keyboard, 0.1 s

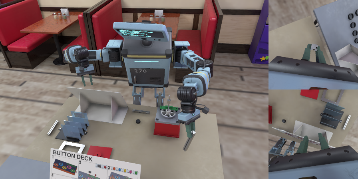R -341 727 1099, 5 99 -16, -95 0 -31, 35. L 245 766 672, 12 92 -38, -77 -15 -62, 18. Base. Camera 1074, -3 58 81, 100 5 0

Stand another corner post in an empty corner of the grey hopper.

L> x17 B -8 -14 1.6
